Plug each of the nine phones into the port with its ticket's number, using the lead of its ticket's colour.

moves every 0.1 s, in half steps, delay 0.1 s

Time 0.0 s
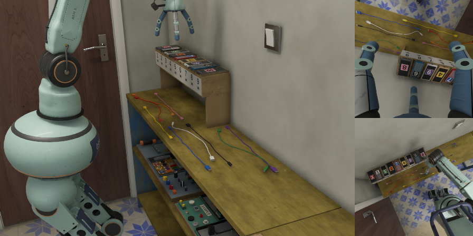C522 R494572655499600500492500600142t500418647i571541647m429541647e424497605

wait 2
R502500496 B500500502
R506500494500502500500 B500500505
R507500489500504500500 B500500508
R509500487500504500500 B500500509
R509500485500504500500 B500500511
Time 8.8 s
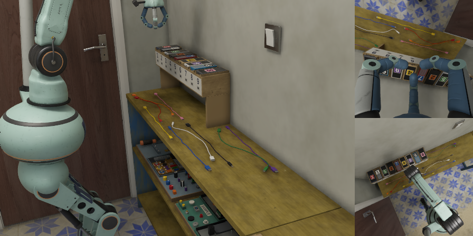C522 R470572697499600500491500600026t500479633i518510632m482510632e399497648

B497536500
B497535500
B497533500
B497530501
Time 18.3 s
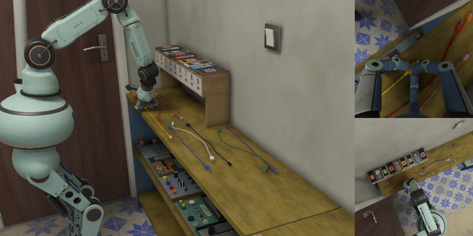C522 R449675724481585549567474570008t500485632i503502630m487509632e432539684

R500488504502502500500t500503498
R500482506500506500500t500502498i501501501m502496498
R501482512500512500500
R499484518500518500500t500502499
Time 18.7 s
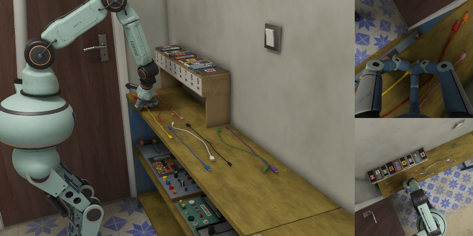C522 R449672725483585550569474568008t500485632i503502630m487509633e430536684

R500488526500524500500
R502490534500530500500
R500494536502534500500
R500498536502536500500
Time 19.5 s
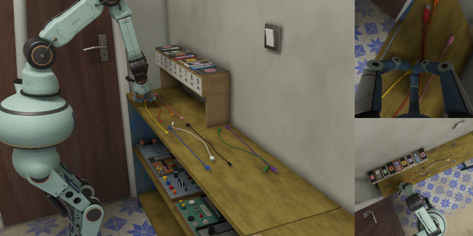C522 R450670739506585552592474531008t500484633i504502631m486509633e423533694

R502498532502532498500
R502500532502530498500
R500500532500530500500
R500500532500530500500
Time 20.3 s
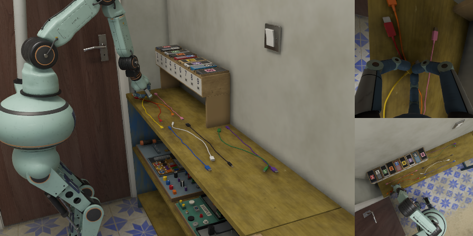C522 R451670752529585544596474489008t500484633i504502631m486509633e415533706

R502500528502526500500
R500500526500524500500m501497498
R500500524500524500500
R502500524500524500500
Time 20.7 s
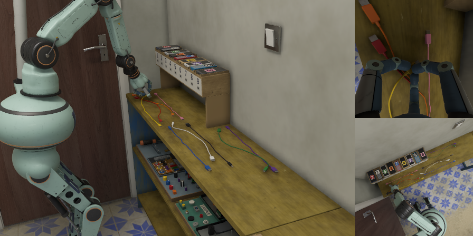C522 R452669758536585539592474471008t500485633i504502631m486509632e411534711

R502500524500522500500
R502500524500522500500
R501500522500522500500
R501498522500522498500
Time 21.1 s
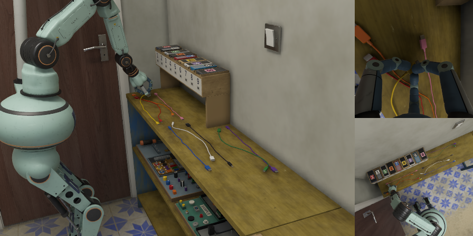C522 R452670763542585532586474456008t500485633i504502631m486509632e408535715

R501498522500520498500
R500500524500520500500
R499502522500522500500
R501500522500522500500
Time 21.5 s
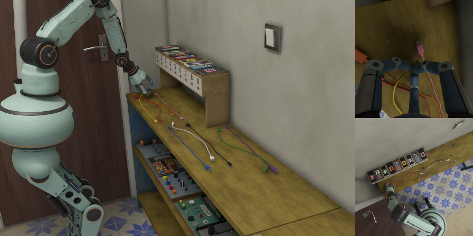C522 R453669767547585525578473444008t500485633i504502631m486509632e405537720

R501498518500518500500
R501500514500514500500
R501500510500510500500
R500500506500506500500
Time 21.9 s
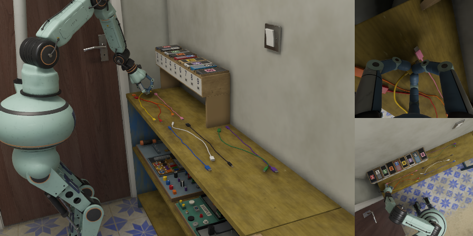C522 R453670771550585519571473434008t500485633i504502631m486509632e403539722

hold
R500500500
hold
hold
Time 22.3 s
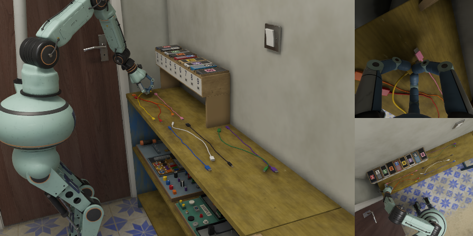C522 R453669771550585518569473433008t500485633i504502631m486509632e403539723

R504500502500504500500
R510502505500510500500
R519504509500516500500
R525504510500522500500
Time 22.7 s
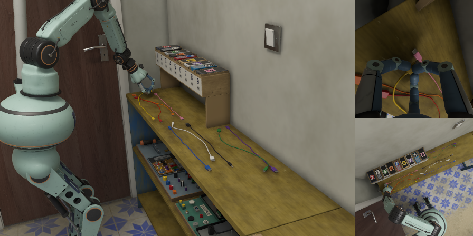C522 R455670772551585515565473429008t500485633i504502631m486509632e403541724

R527506510502522500500
R527506510502518500500
R522508507500510500500
R518508505500504500500
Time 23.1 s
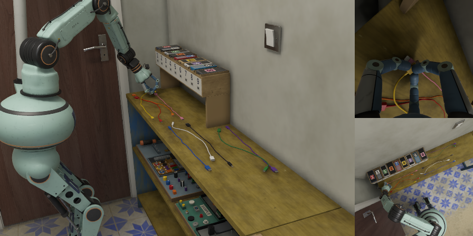C522 R461671774552585508555474421008t500485633i504502631m486509632e405545725

R512508503500502500500
R506506500
R504502500
hold
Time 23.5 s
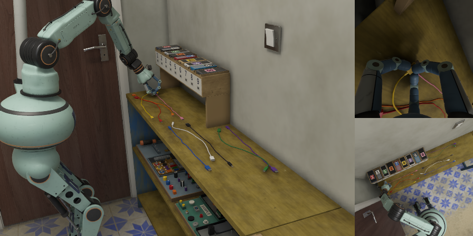C522 R462673774552585508554474420008t500485633i504502631m486509632e406547726

hold
hold
Rt500501499m501498500
Rt500499500m501500500
Rt500498500i502501500m498501500
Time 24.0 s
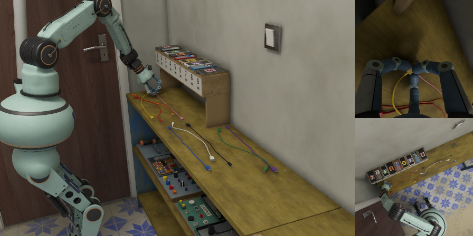C522 R463673774552585508554474420009t500484633i504502631m486509633e406547726

Rt500496500i504502500m496502500
Rt500493500i513507501m492504500
Rt500495500i513507502m496502500
Rt500498500i510506502m499500500
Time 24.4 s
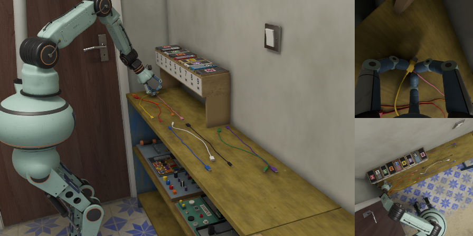C522 R463673774552585508554474420025t500478633i514508631m480512633e406547726

hold
hold
Ri501501500
hold
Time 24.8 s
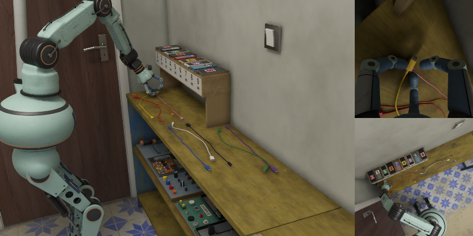C522 R463673774552585508554474420028t500478633i518511633m481511633e406547726

hold
R498498500
R498492500
R492482497
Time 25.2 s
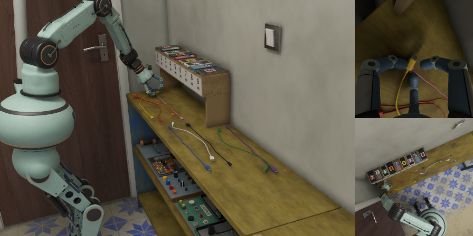C522 R462672774552585508554474420028t500478633i519511632m481511633e405546725

R484472493
R471464490
R463456486
R463460486
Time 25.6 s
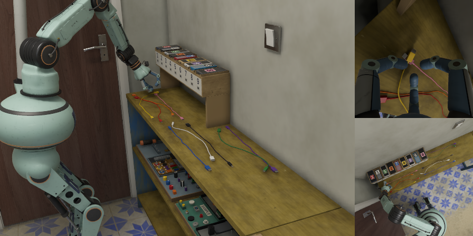C522 R457664772553585508555474420028t500478633i519511632m481511633e402538723

R471472490
R484484493
hold
hold
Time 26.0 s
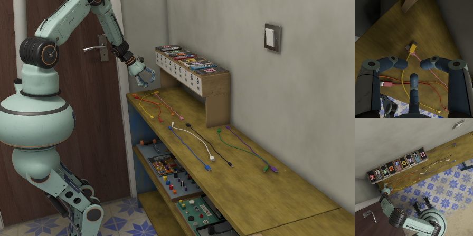C522 R453660771553585508555474420028t500478633i519511632m481511633e399534722

hold
R500500500t500498502i502501502m498501502
Rt500485511i513508511m487507511
Rt500463516i532518516m468518516
Rt500450511i544525511m456525511
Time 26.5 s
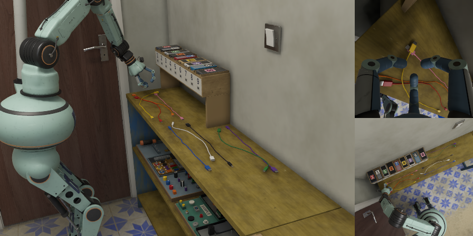C522 R453660770552585508554474420046t500468641i526516640m473515640e399534722

Rt500462503i538522502m462522502
Rt500476497
hold
Rt500495499
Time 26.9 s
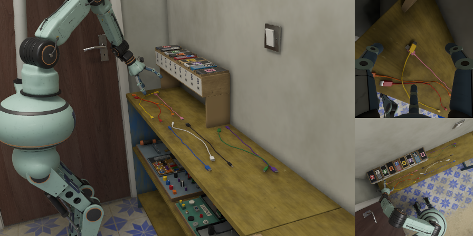C522 R453660771552585508554474420142t500421647i569540647m431540647e399534722

hold
hold
Rt500513500i489493500m511494500
R498500500500500498500
R498500498502498498500t500510499i490494500m510494500
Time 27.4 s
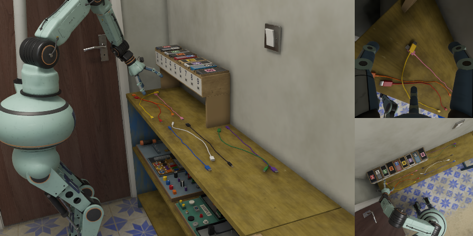C522 R453660770553585508554474420132t500426647i564537647m436537647e399534722

R498502498502498496500t500506500i490494500m510494500
R498500498502498494500t500505500i489494500m510494500
R496500498502496494500t500506500i490494500m510494500
R496500498502496494500t500506500i490494500m510494500
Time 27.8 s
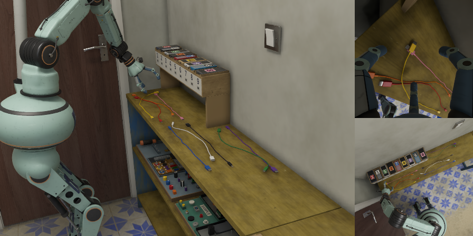C522 R452660770555583510555472421106t500435647i551529647m449530647e399534722

R496502498502496494500t500508500i490494500m510494500
R496502498502498494500t500508500i490494500m510494500
R494502498501498492500t500509500i490494500m510494500
R494502498501496492500t500509500i489494500m510494500
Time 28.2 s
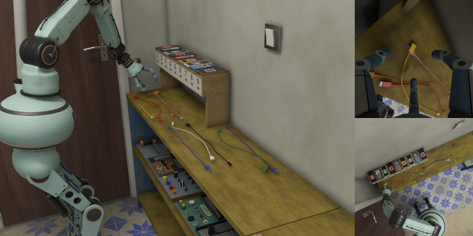C522 R452660770559580512555471422082t500445647i539522647m460523647e398534723

R496500498502496494500t500509500i489494500m511494500
R498500496502496494500t500511500i489494500m511494500
R496500496501496492500t500512500i489494500m511494500
R496502496501498492500t500512500i490494500m511494500
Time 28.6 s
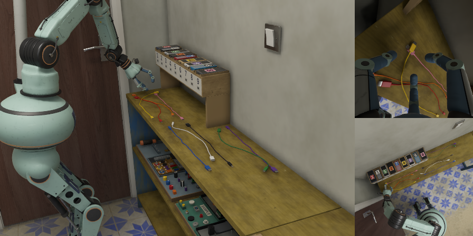C522 R451660769563576515556469423054t500457647i526515647m473516647e397534723

R496502498502498494500t500513500i495497500m505497500
R496502498502496494500t500513500i496498500m505497500
R496500498501496492500t500510500i499499500m501499500
R496502496501496492500t500507497i489494495m511493495
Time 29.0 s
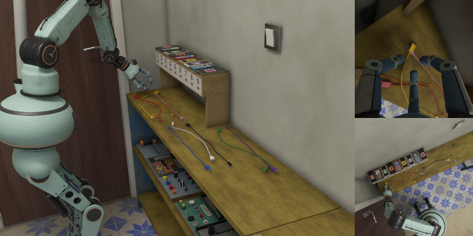C522 R450660769566573517556467424031t500474647i519511647m481511647e397535724

R494502498502496494500t500504500i499500500m501499500
R496500498504496494500t500506498i493496497m507496497
R496500498504496494500t500501501i504502502m496503502
R496502496501498492500
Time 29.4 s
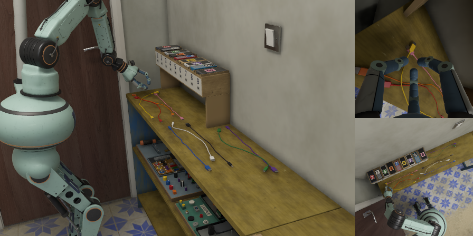C522 R449660768569569521557465425017t500481645i513508645m487507645e396536725

R496502498501498492500
R496502498501496492500
R496500496502496494500m499500500
R496500496502496494500
